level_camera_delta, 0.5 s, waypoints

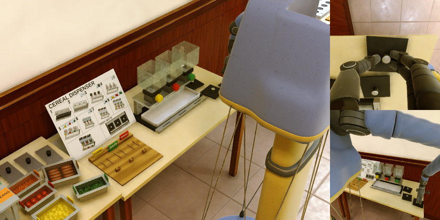R 423 1485 2276, 0 100 -1, 71 -1 -71, 23, tips 0 -24 176, 15 22 178, -15 22 178. Base. Camera 1522, 1 60 80, 100 -1 0

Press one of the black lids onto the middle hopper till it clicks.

R500502500500500500488t500505500i500493500m500493500
